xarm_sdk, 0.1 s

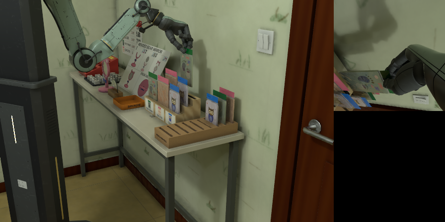R 444 -411 1172, -25 -57 -78, 86 -50 8, 0, tips 20 50 148, 30 64 150, 9 64 149, -13 51 68. Base. Camera -1076 -1073 1472, 84 42 -34, 44 -90 -1
arm.set_servo_cartesian([443.8, -411.2, 1171.9, 173.8, 38.2, 56.0])
arm.set_gripper_position(0)
arm.move_thumb(19.7, 49.7, 148.0)
arm.move_index(29.8, 64.3, 149.5)
arm.move_middle(8.9, 64.2, 149.2)
arm.move_ring(-13.4, 50.8, 67.8)
base.move(0.0, 0.0, 0.0)

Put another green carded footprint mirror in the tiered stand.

arm.set_servo_cartesian([481.1, -358.7, 1173.1, 173.5, 36.9, 57.0])
arm.move_thumb(23.7, 78.6, 134.4)
arm.move_index(27.9, 50.4, 143.5)
arm.move_middle(6.8, 50.6, 142.2)
arm.move_ring(-13.4, 50.8, 67.7)
